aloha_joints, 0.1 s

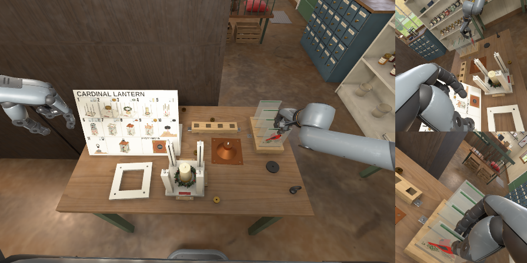R joints 42 78 -75 105 32 -36 70, 588 -322 1012, 0 0 -100, 100 0 0, 5, tips 17 35 123, 24 57 125, 6 56 124, -13 40 67. L joints 118 131 -123 118 -54 66 119, 386 331 1271, 0 0 -100, -50 86 0, 20, tips 17 -21 123, 26 -72 124, 6 -43 75, -13 -40 67. Torso joints 852. Base. Head 1 53. Camera 124 1 1599, 60 1 -80, 2 -100 0
[2.054, 2.294, -2.141, 2.066, -0.947, 1.154, 2.083, 0.21, 0.017, -0.021, 0.123, 0.026, -0.072, 0.124, 0.006, -0.043, 0.075, -0.013, -0.040, 0.067, 0.733, 1.354, -1.305, 1.834, 0.553, -0.632, 1.228, 0.05, 0.017, 0.035, 0.123, 0.024, 0.057, 0.125, 0.006, 0.056, 0.124, -0.013, 0.040, 0.067, 0.852, 0.000, 0.000, 0.000, 0.016, 0.921]

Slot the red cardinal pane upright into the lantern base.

[2.054, 2.295, -2.140, 2.067, -0.947, 1.154, 2.084, 0.21, 0.017, -0.021, 0.123, 0.026, -0.072, 0.124, 0.006, -0.044, 0.074, -0.013, -0.040, 0.066, 0.732, 1.355, -1.305, 1.835, 0.552, -0.632, 1.228, 0.01, 0.017, 0.039, 0.123, 0.024, 0.052, 0.125, 0.006, 0.051, 0.124, -0.013, 0.040, 0.067, 0.852, 0.000, 0.000, 0.000, 0.016, 0.921]
